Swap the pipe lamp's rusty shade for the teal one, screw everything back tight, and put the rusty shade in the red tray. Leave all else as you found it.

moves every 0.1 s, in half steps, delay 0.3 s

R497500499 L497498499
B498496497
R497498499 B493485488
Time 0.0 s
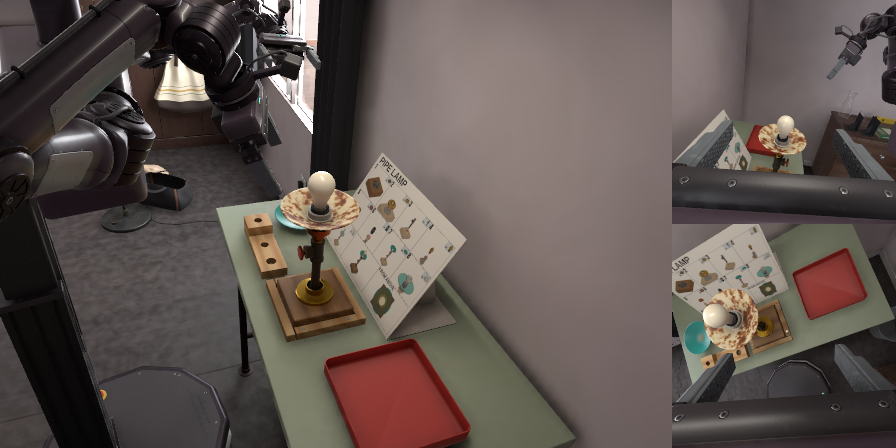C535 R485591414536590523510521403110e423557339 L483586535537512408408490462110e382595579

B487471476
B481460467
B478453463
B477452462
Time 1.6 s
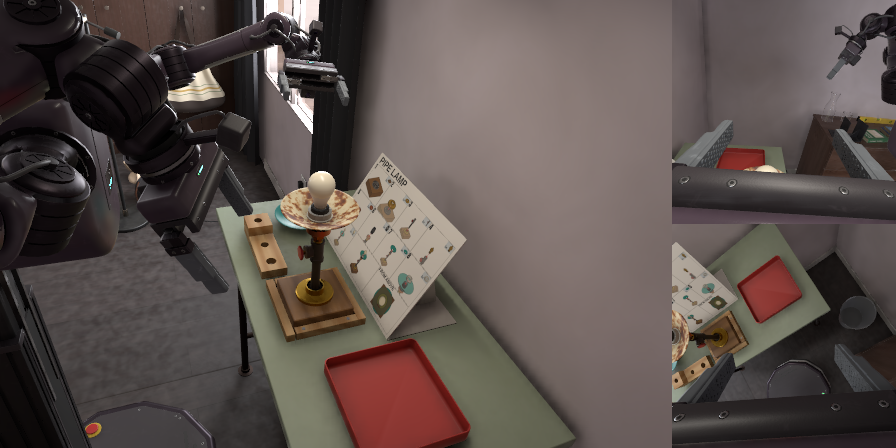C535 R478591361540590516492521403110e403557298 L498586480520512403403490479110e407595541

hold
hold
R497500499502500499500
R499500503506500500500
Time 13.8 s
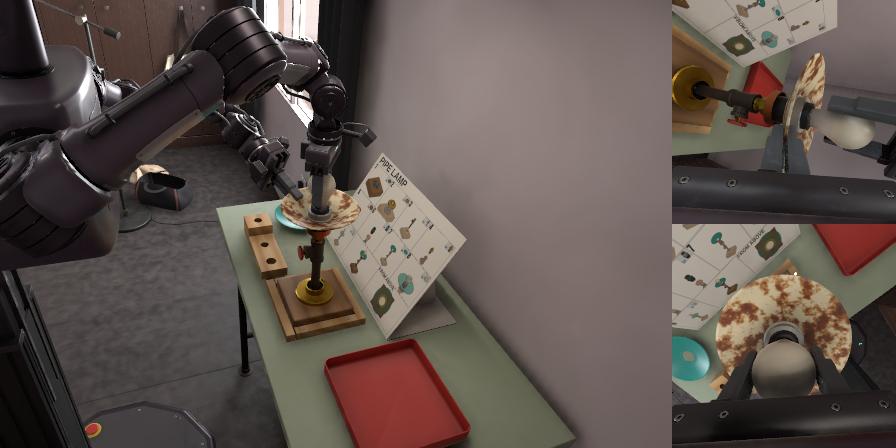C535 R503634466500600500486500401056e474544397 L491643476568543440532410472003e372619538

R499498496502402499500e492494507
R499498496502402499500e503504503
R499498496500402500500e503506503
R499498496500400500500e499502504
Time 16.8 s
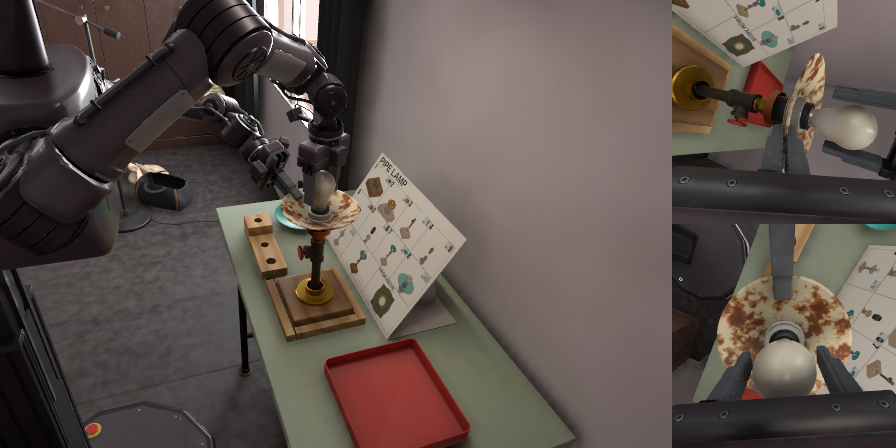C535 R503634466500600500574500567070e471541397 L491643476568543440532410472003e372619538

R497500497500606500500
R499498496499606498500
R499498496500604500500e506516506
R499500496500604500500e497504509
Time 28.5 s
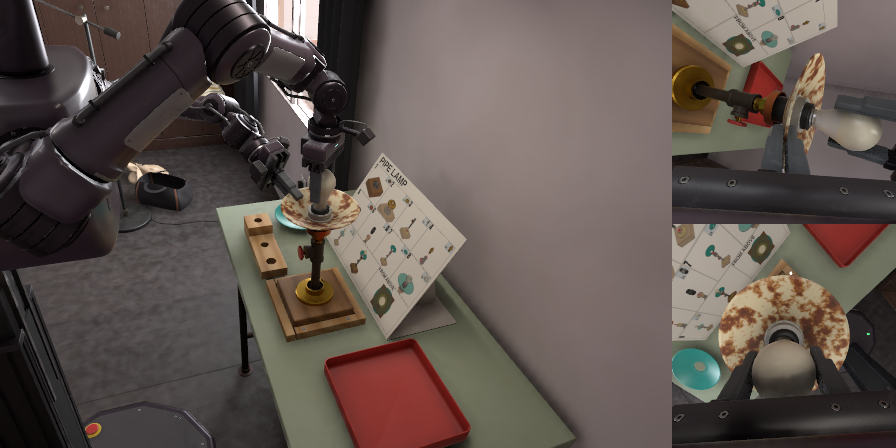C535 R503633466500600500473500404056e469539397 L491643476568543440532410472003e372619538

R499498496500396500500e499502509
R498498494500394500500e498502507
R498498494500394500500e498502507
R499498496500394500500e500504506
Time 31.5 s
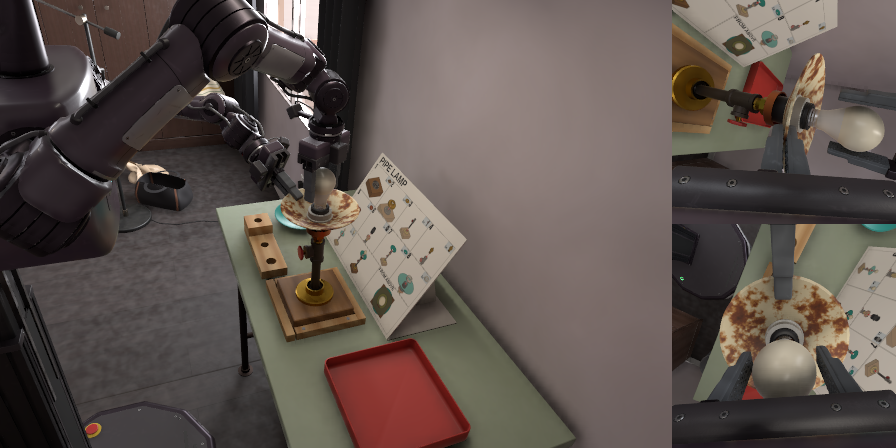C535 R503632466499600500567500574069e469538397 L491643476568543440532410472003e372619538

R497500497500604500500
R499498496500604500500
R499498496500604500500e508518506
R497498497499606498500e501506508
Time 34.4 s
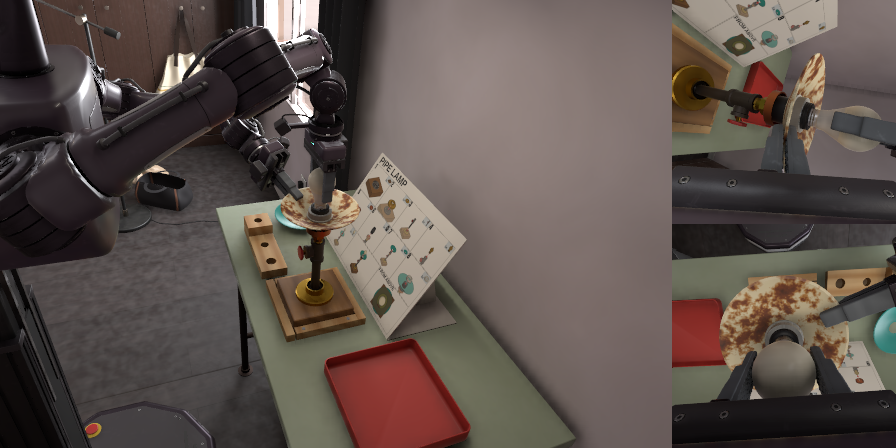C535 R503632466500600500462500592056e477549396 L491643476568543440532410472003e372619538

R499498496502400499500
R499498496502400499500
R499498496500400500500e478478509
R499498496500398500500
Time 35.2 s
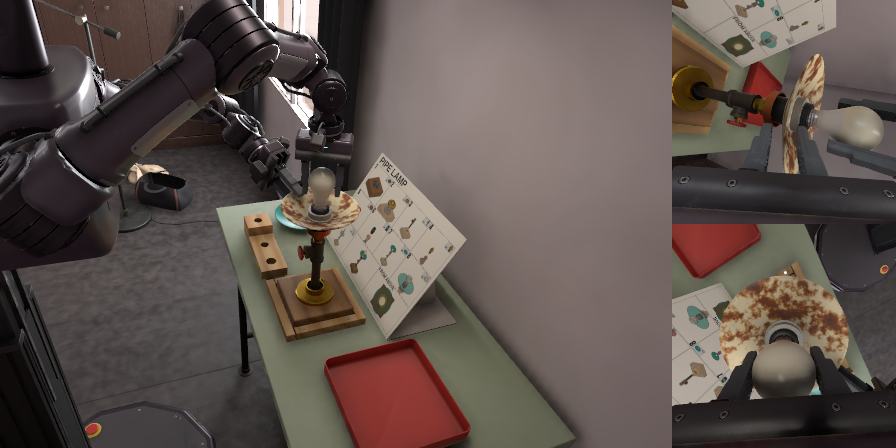C535 R503632466500600500400500497056e472541397 L491643476568542440532409472026e372619538

R497498497500400500500e501504504 L466478524
R499498496501398502500e501506504 L470480523
R499498496500398500500e500504506 L481488513
R499498496500400500500e500504506
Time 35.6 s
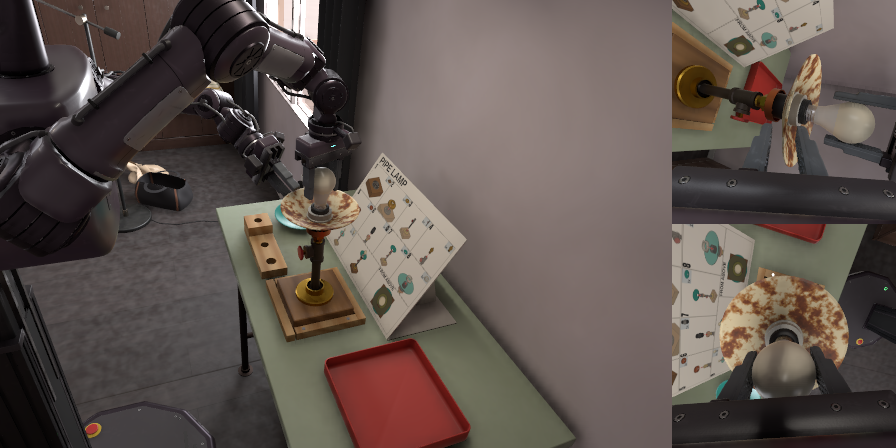C535 R503632466500600500431500428056e469538397 L487641479568542440532409472026e368615540

R499498496500400500500e498504507
R499498496500398500500e498502507
R498496494500398500500e498500507
R498494494500400500500e500502506
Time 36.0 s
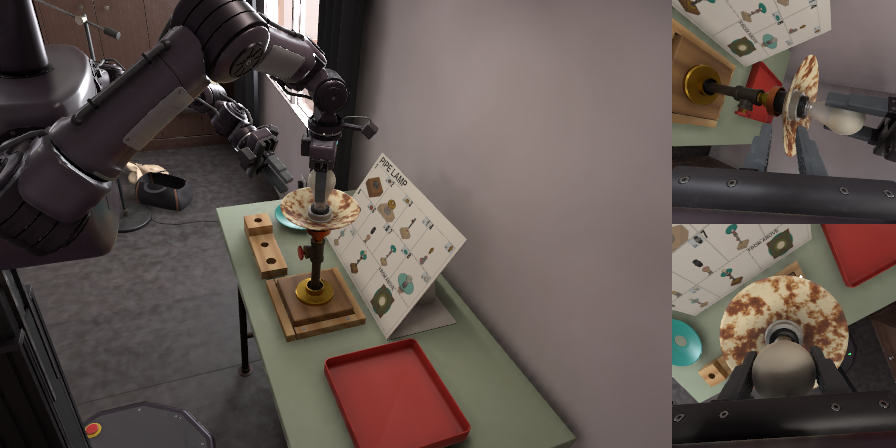C535 R503632466500600500512500401056e469538397 L484639482568542440532409472026e363608542

R497494497500400500500e496502508
R499494496500400500500e496502508 L497498497
R499494496500398500500e497502505
R499494496500406500500e499504504
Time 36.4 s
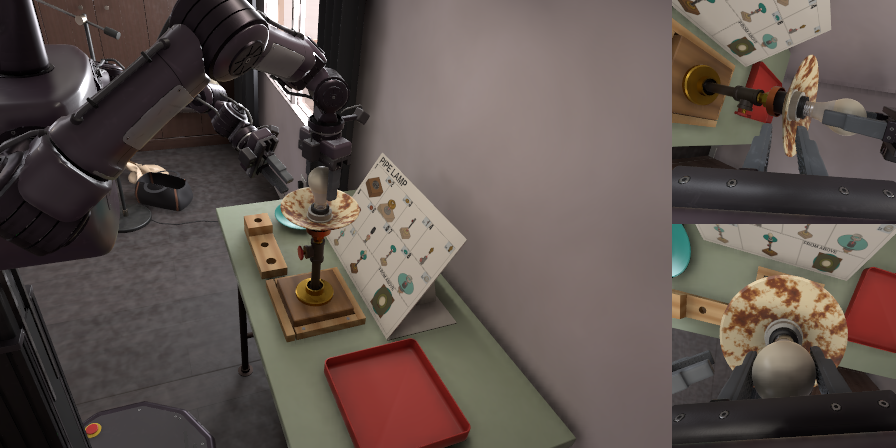C535 R503631466500600500572500431056e468538397 L484639482568542440532409472026e363608542

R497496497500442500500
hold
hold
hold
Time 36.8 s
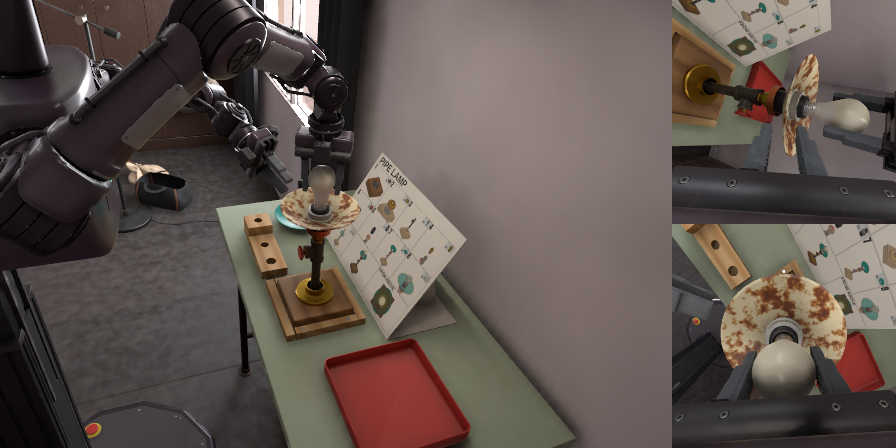C535 R503630465500600500600500495056e468537397 L484639482568542440532409472026e363608542

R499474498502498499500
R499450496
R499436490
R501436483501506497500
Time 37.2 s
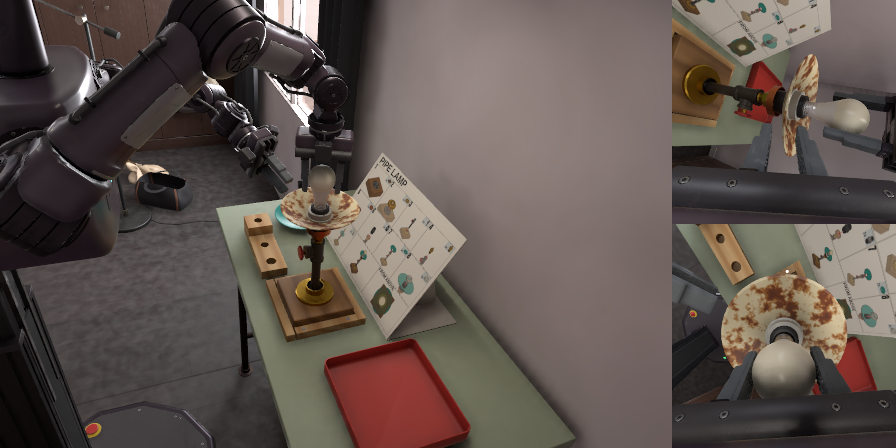C535 R503630465500600500600500498056e467537397 L484639482568542440532409472026e363608542

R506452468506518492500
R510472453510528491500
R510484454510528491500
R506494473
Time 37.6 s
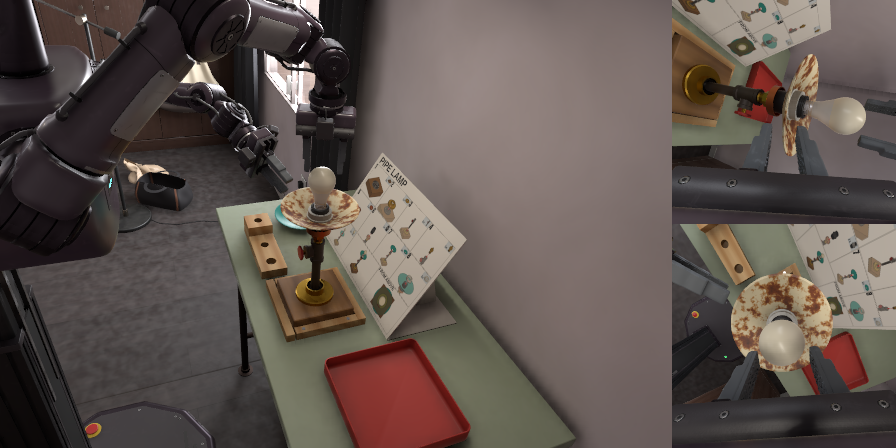C535 R503616464502600502600498495050e464531394 L484639482568542440531409472026e363608542

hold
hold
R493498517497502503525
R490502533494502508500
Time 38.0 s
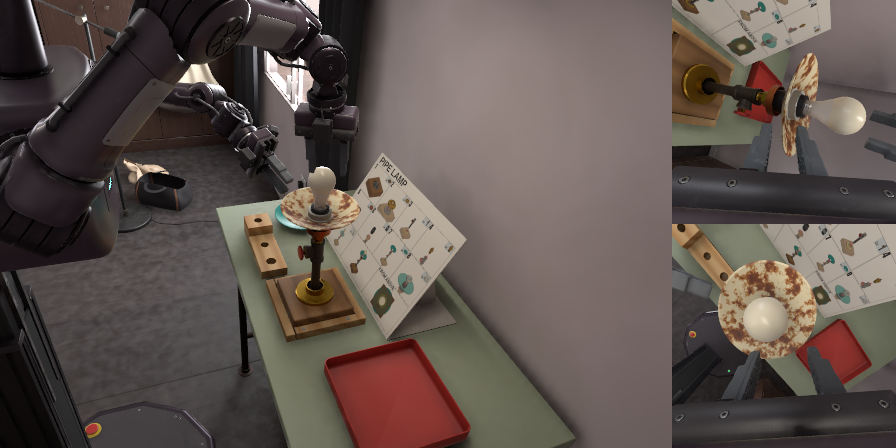C535 R505614456508600506598494480050e465528383 L484639481568542440532409472026e363608542

R488524540493502511500
R487548538493502511500 L499498496
R492558520
R497558503
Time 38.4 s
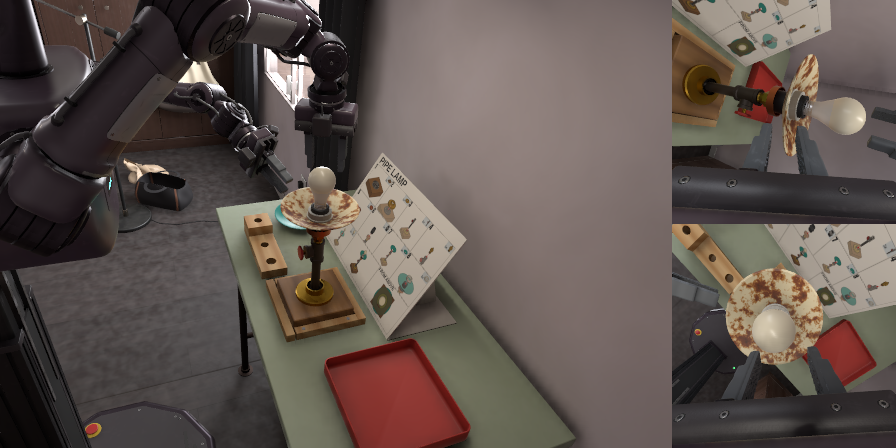C535 R504615462504600503598497479050e464530389 L484639482568542440532409472026e363608542

R498550494
R498538494
R499520496
hold
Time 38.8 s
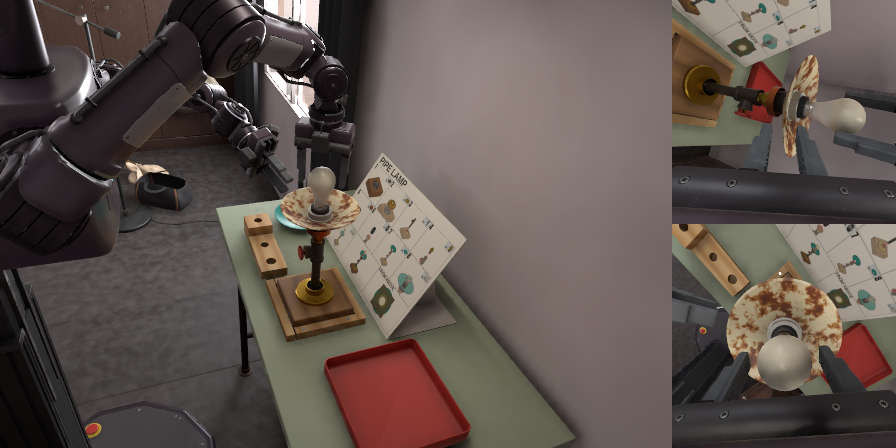C535 R503629466500600500598500478075e468538397 L484639482568542440532409472026e363608542

hold
R497498497500500500475
hold
hold
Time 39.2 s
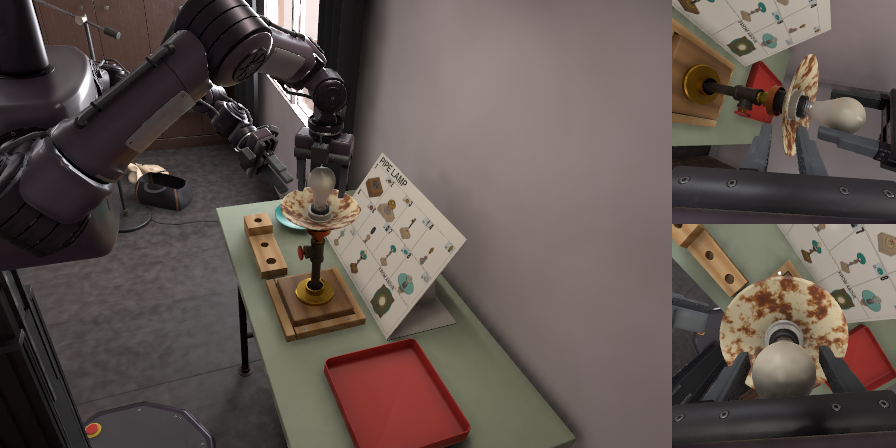C535 R503632466500600500598500478075e469539397 L484639482568542440532409472026e363608542

hold
hold
hold
hold
hold
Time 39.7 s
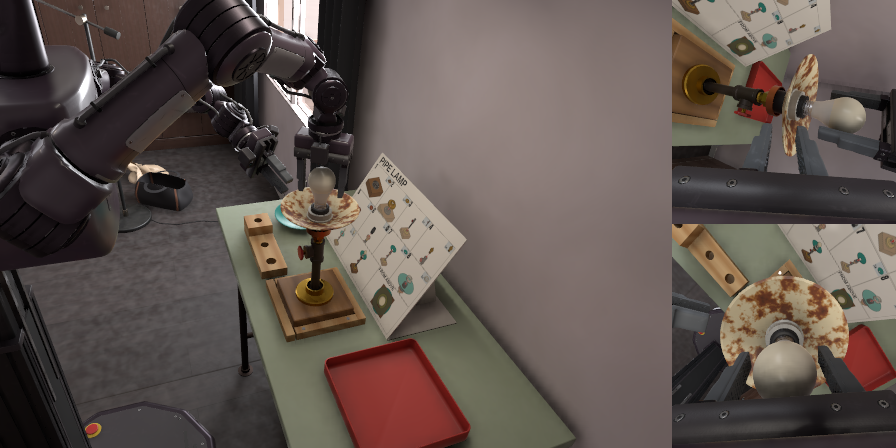C535 R503632466500600500598500478066e469539397 L484639482568542440532409472026e363608542

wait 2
R499500498500544500500
R499500496500582500500
R499500496500558500500
R499500496500520500500
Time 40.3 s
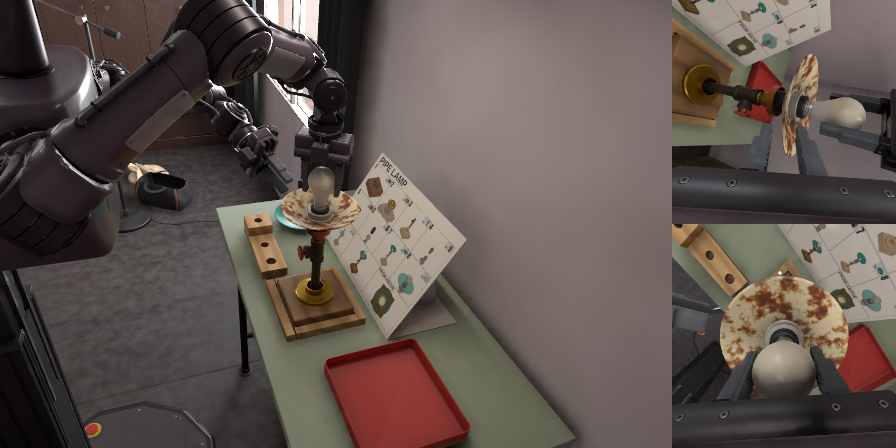C535 R503632466500600500597500474056e469539397 L484639482568542440532409472026e363608542

hold
R497498497499494498500
R497498499500460500500
R499498498500422500500
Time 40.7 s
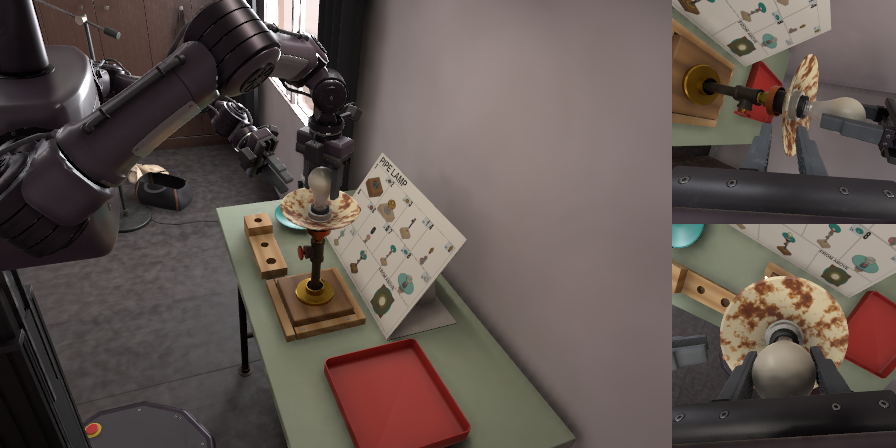C535 R503632466500600500581500442056e472542397 L484639482568542440532409472026e363608542

R497498497499408498500
R497496497500408500500
R499494496500406500500e492496507
R499494496500406500500e501502502
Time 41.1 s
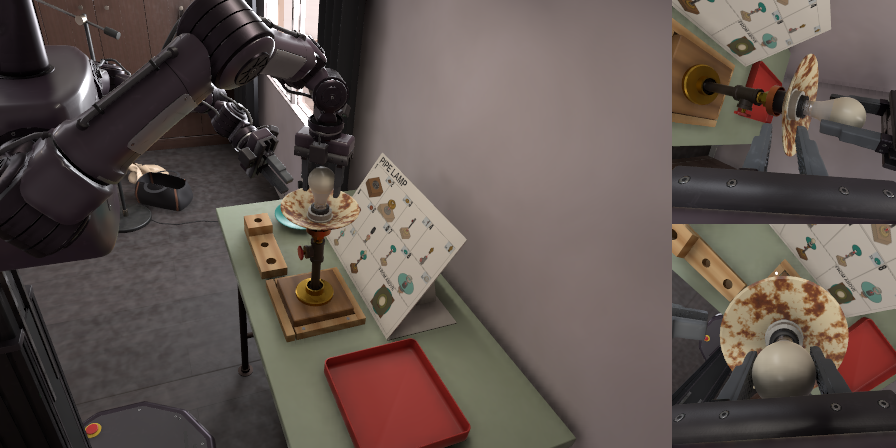C535 R503632466500600500598500478056e470540398 L484639482568542440532409472026e363608542

R499494496500408500500e499502504
R499494496500414500500e499502504
R499496496500446500500
hold
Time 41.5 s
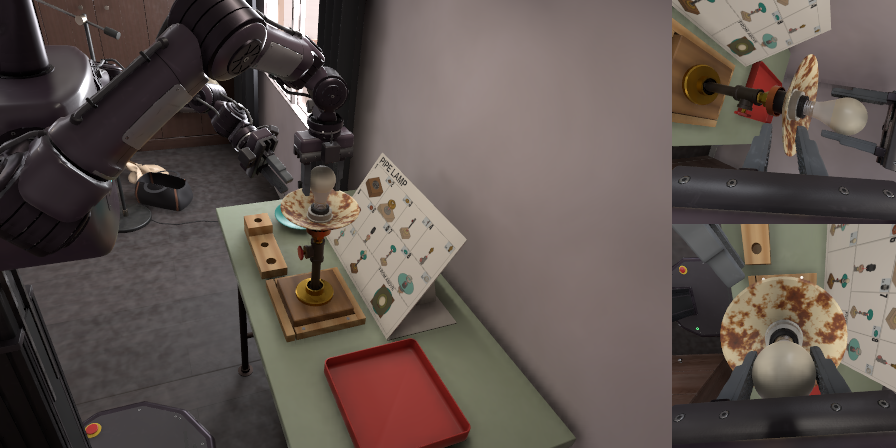C535 R503631466500600500588500548056e468538398 L484639482568542440532409472026e363608542

hold
hold
R499474496500498500500 L499498496500500500538
R499450496
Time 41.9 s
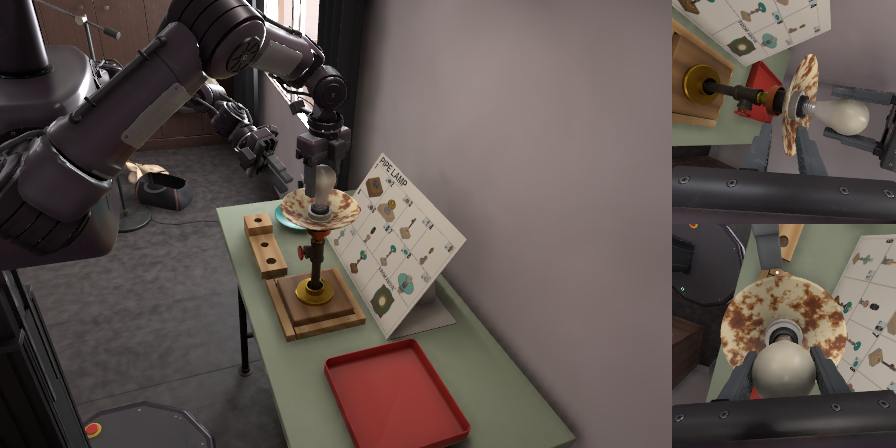C535 R503630466501600500567500574056e467537398 L484639482568542440532409472026e363608542

R497436492502500499500
R499436484503506497500
R506450466506518494500
R510470453510528491500
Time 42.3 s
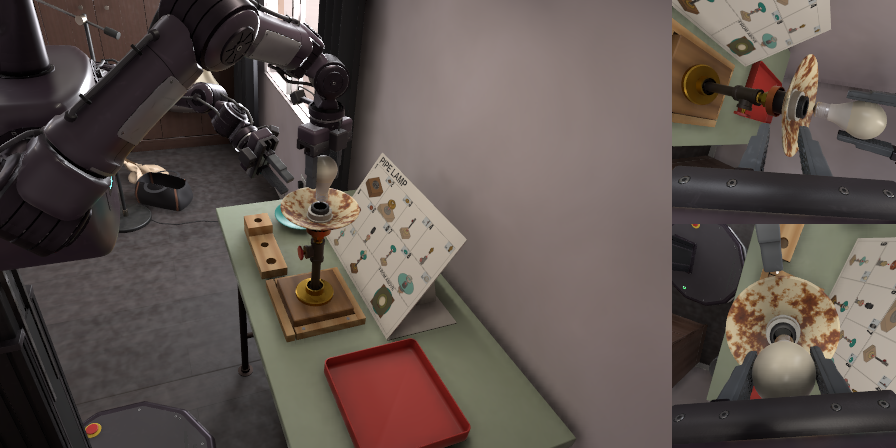C535 R503623466501600500567500575056e465535397 L484639482568542440532409472038e363608542

R512482448511532490500
R510488448511532490500 L499498498503500501500
R509488451511532490500 L499492498506500506500
R510488453512534492500 L501482496511500513500
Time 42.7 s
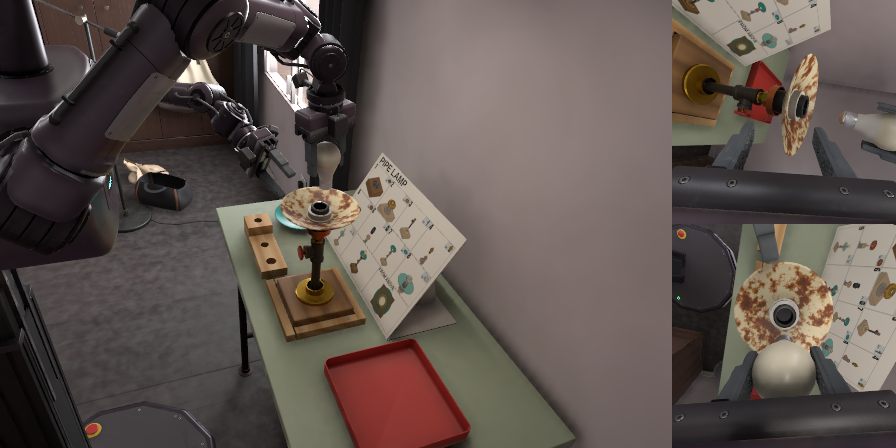C535 R505614459507600505577491563056e464529387 L484639482568542440532409472064e363608542

R509488451512534492500 L504474492518500522500
R512488448514532491500 L506470492523500526500
R512488448515532493500 L508468491526500527500
R510488448516532492500 L511470488526500527500
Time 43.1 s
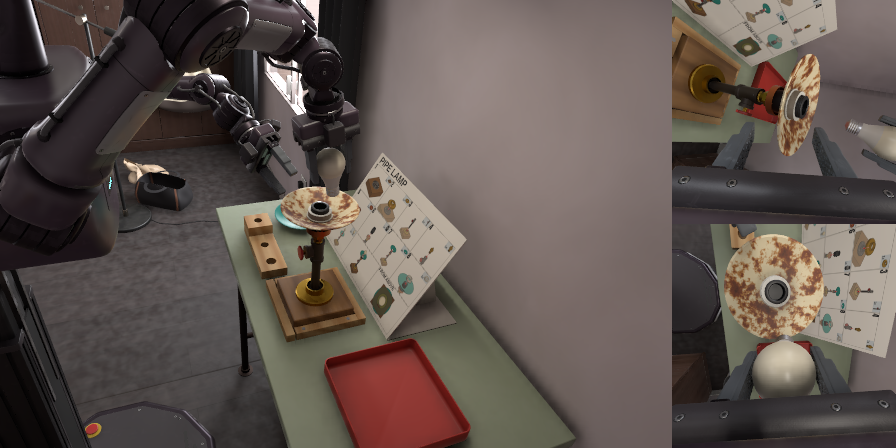C535 R507612448516598511590481540056e467527372 L484636481565550443538414467064e366609542

R509486451516532492500 L512474485526500527500e627470490
R509486451517530494500 L513478483526502529500e621438490
R508488455516528497500 L513482483523502526500e598406491
R507490458516526497500e508530442 L515484482522500522500e577388489
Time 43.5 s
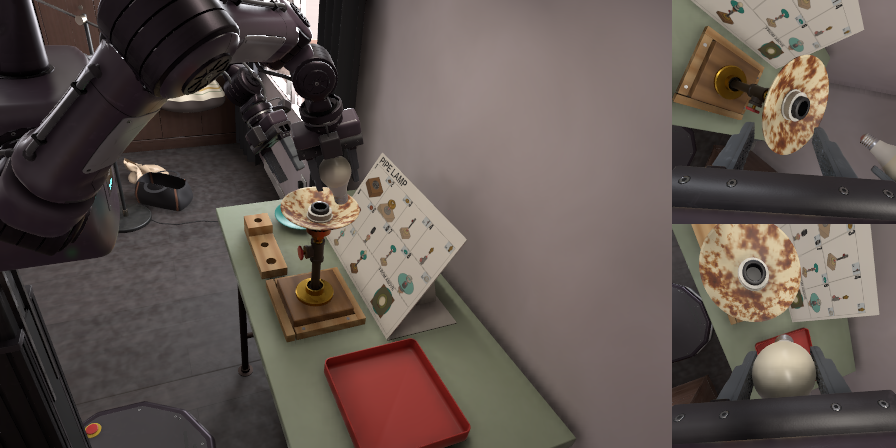C535 R510609437526595518595472513056e467528356 L487630479552572454554431453064e388610542

R507488458517526494500e510540440 L517488482523498524500e573382478
R508488453518528496500e497534440 L522490476523500526500e580380457
R509488451520528498500 L529494472526500527500e582382435
R509488451522528497500e492544437 L530496471526500527500e579390415
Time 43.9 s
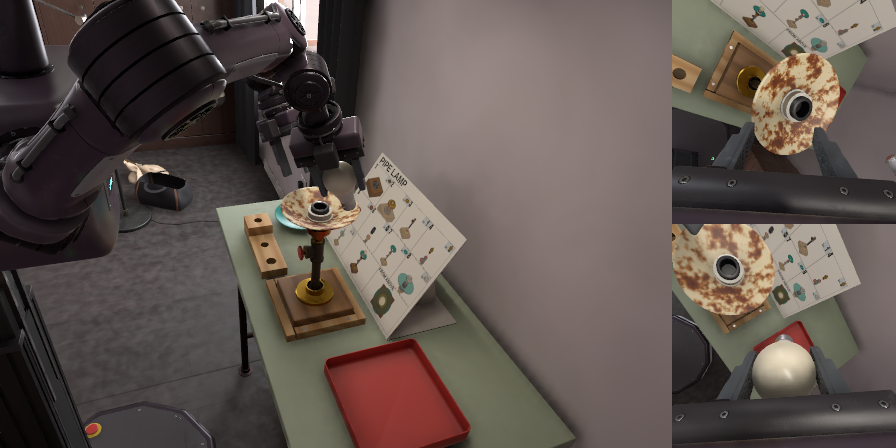C535 R513607428533591524594469489056e466532342 L491627476536588468566452442064e409592540

R508486449522530497500e494552439 L530500471526500527500e576402397
R509486451522530497500 L530508471526500527500e570420380
R510486453523528499500 L524520477520500521500e556446389
R510486453523526499500 L514536485513500513500e538478422
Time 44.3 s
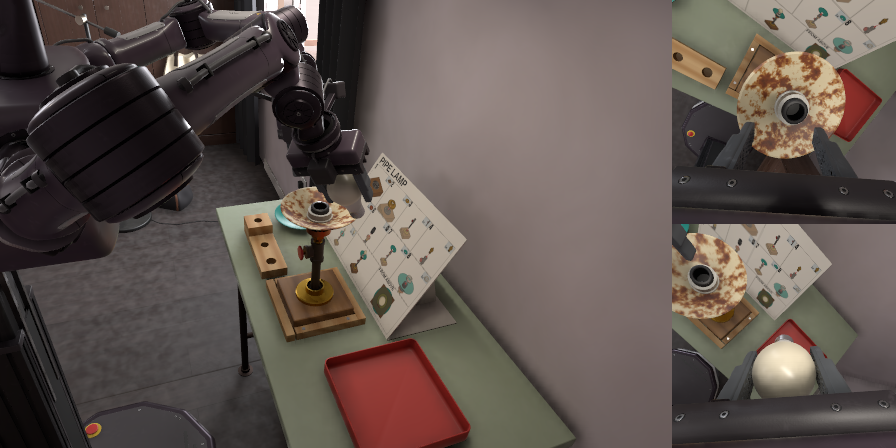C535 R515604417541586530588471463056e465541327 L498626470515598486573479435064e427566527

R506484456523526499500 L504536494508500506500e525498454
R505484458525526498500
R507486458525526500500 L497502503500500500500
R508486455526526502500
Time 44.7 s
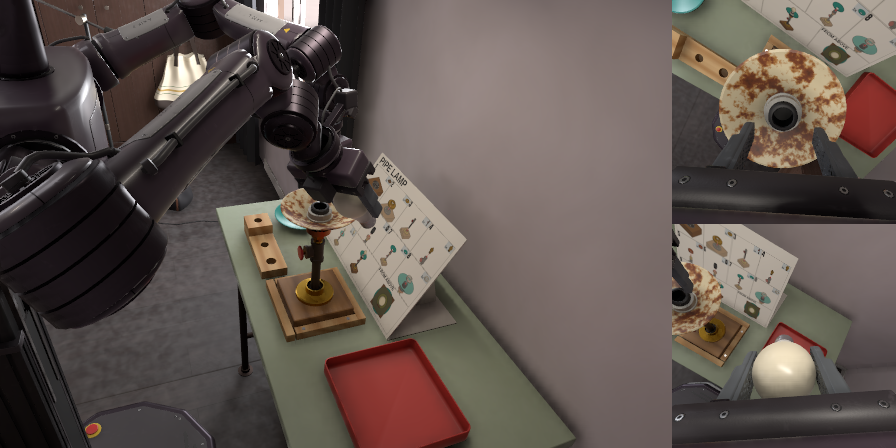C535 R518602405549580535577479440056e460553314 L503632465500600500575500434064e439553505

R509486451528524501500
R507486451528524501500
R506486456525522500500
R505486465521518501500
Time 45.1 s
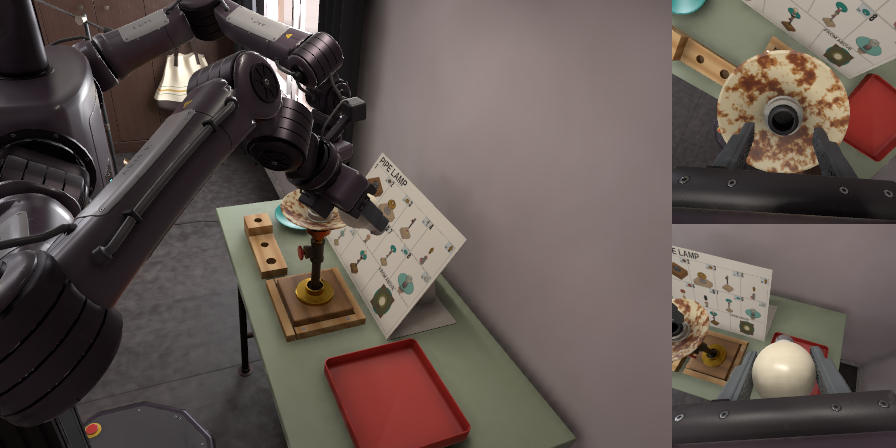C535 R521599395556572540564493423056e454566304 L503633465500600500575500434064e440553503

R503490478515512501500
hold
R498498501
R496498501
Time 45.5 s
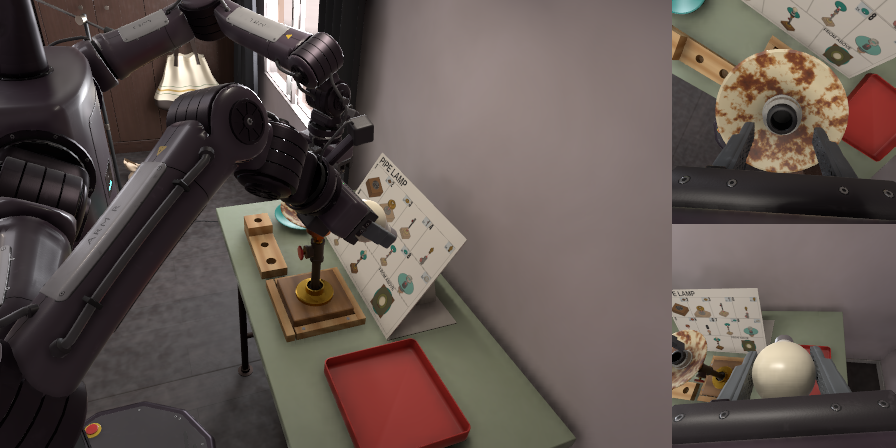C535 R523596386562565544551509415056e447581298 L503633465500600500575500434064e440553503

hold
hold
hold
R496496506 L495498504
R494496506
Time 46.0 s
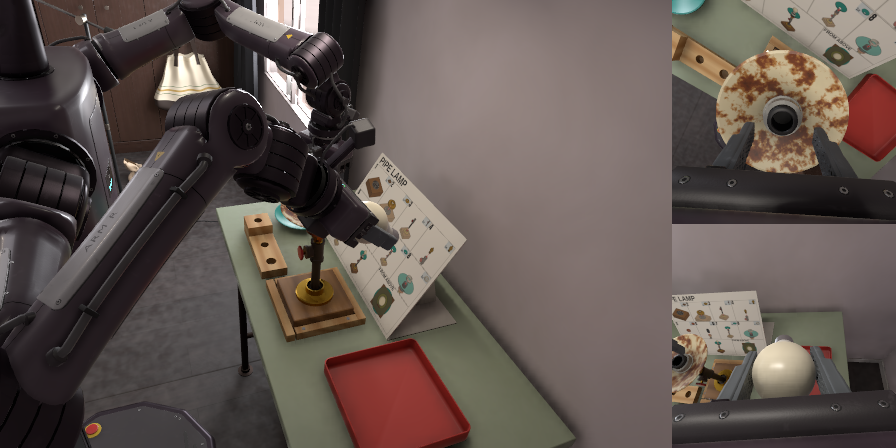C535 R523596385562565544550511414056e446583297 L503633465500600500575500434064e440553503

L495500504
hold
hold
hold
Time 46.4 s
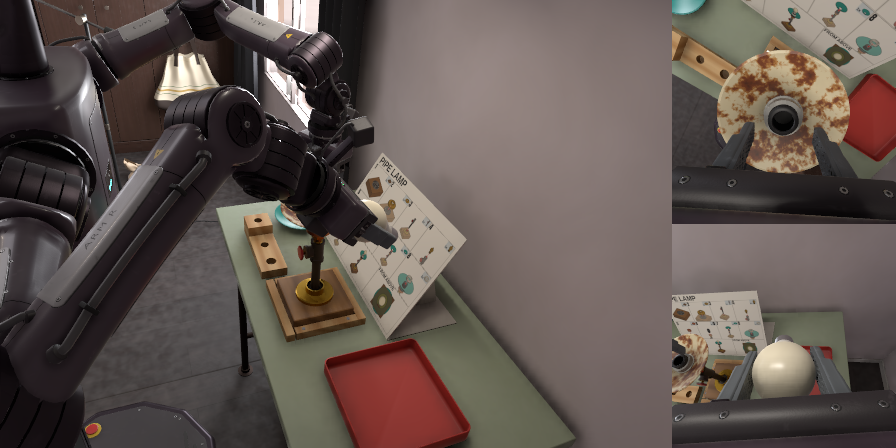C535 R523596386562565544550510414056e446582298 L503633465500600500575500434064e440553503

L496520501e504504494
L497544503e506506494
L497550503e506506494
R497498503 L497544503e506504492
L496526501e504504494
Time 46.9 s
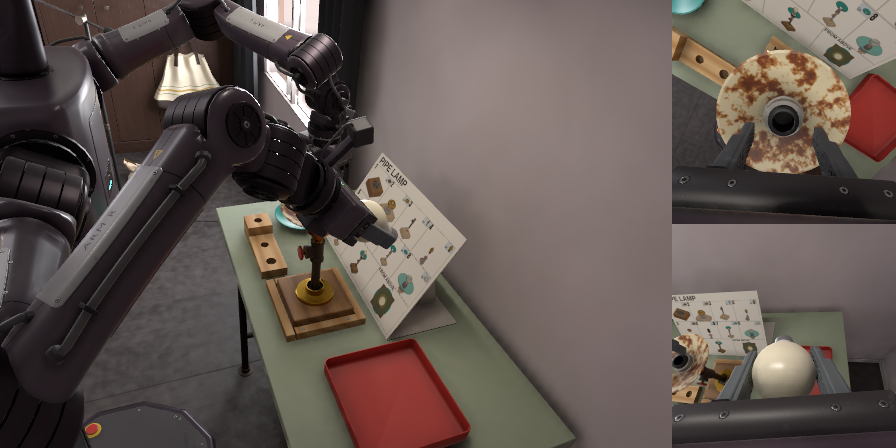C535 R523596386562565544550511414056e446582298 L503635465500600500575500434064e440554503

Le503502497
hold
L497498503498500501481
hold
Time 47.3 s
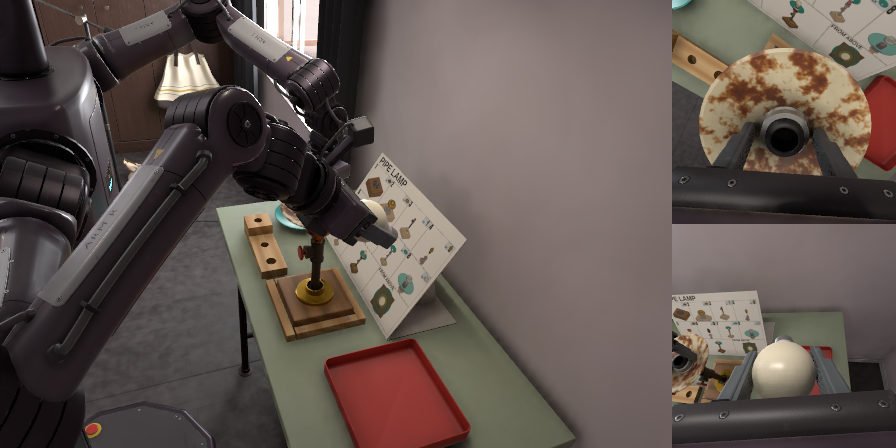C535 R523596386562565544550510414056e446582298 L503644466500600500575500434064e441554503

hold
hold
hold
hold
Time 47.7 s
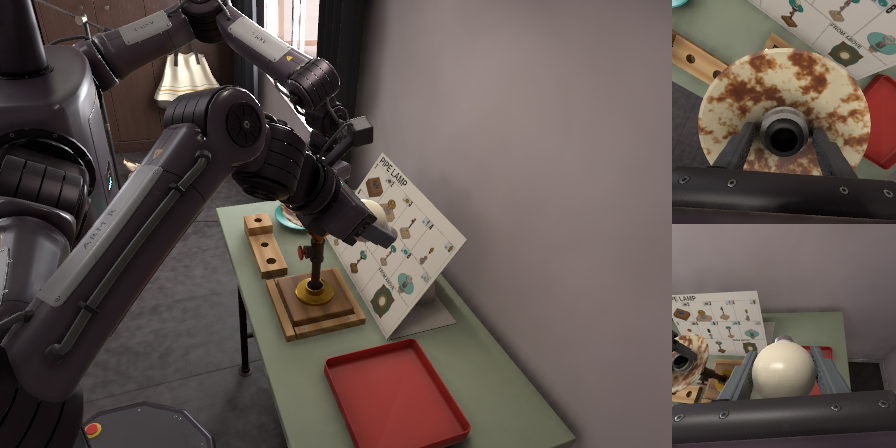C535 R523596386562565544550510414056e446582298 L503644466500600500575500434064e440554503

hold
hold
L496498501500496500500
L496498501500490500500
L496498501500484500500
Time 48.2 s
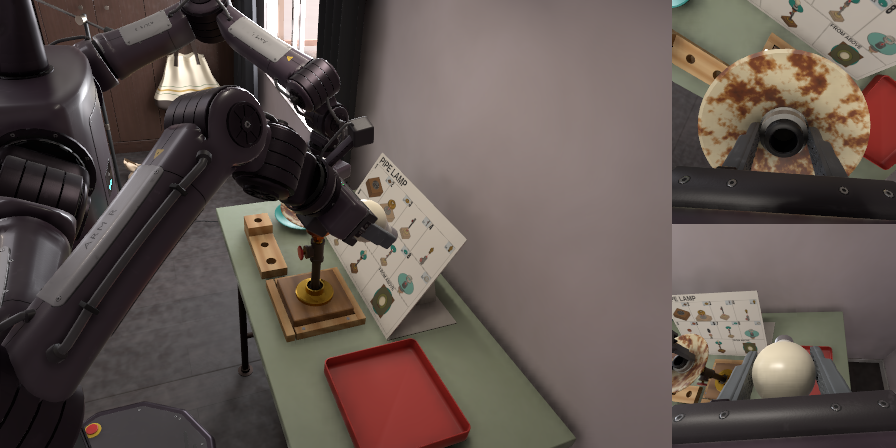C535 R523596386562565544550510414056e446582298 L503644466500600500575500434051e441554503

L496498501500482500500
L496498501500478500500
L496498501500470500500e501496491
L496498501502446499500
